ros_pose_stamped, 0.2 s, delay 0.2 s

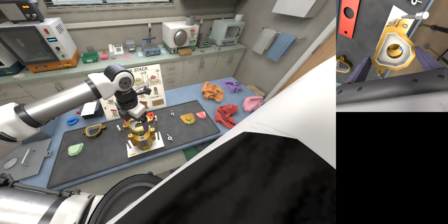R 552 -90 209, -1 -1 -100, -91 -41 1, 99. Base. Camera 236 -44 610, 55 -37 -75, -56 -83 0
pose: {position: {x: 0.5518, y: -0.0897, z: 0.2086}, orientation: {x: 0.840, y: -0.543, z: 0.000, w: 0.005}}
gripper: {position: 0.0988}
base: {forward: 0.0000, left: 0.0000, turn_left: 0.000}

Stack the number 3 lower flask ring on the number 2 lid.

pose: {position: {x: 0.5504, y: -0.0892, z: 0.1797}, orientation: {x: 0.838, y: -0.546, z: 0.000, w: 0.005}}
gripper: {position: 0.0869}
base: {forward: 0.0000, left: -0.0001, turn_left: 0.000}
